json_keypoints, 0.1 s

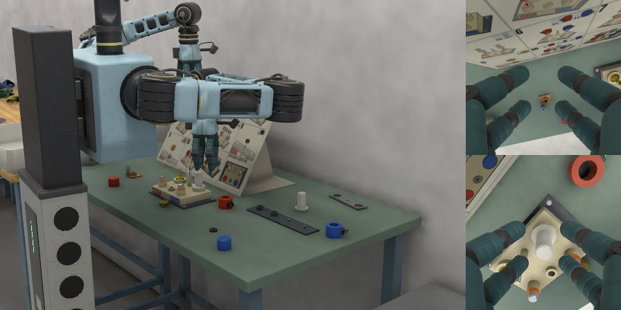R 305 7 877, 0 0 -100, -64 -77 0, 29, tips 19 -23 131, 19 22 131, -19 22 131, -19 -22 131. L 401 284 1033, 0 0 -100, -17 -99 0, 24, tips 19 20 131, 19 -20 131, -19 -19 131, -19 19 131. Base. Camera -462 -1439 1354, 49 83 -27, 86 -51 -1
{"right": {"points": [304.8, 6.9, 996.7, 320.3, 26.1, 876.7, 289.0, -11.7, 876.7], "thumb": [18.7, -22.9, 130.8], "index": [18.6, 22.4, 131.3], "middle": [-18.6, 22.3, 130.9], "ring": [-18.6, -22.5, 131.3]}, "left": {"points": [401.3, 284.6, 1153.0, 397.8, 262.8, 1033.1, 405.2, 305.8, 1033.0], "thumb": [18.6, 19.9, 131.0], "index": [18.6, -20.0, 131.2], "middle": [-18.6, -19.5, 131.2], "ring": [-18.6, 19.2, 131.3]}, "base": [0.0, 0.0, 0.000]}

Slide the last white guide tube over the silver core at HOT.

{"right": {"points": [326.3, -17.7, 1002.9, 340.8, 3.5, 882.9, 306.5, -34.3, 882.9], "thumb": [18.7, -24.0, 130.8], "index": [18.6, 23.7, 131.2], "middle": [-18.6, 23.6, 130.9], "ring": [-18.6, -23.8, 131.3]}, "left": {"points": [401.3, 284.4, 1153.0, 397.7, 262.6, 1033.1, 405.2, 305.9, 1033.0], "thumb": [18.6, 20.0, 131.8], "middle": [-18.6, -19.1, 131.4], "ring": [-18.6, 19.5, 131.3]}}
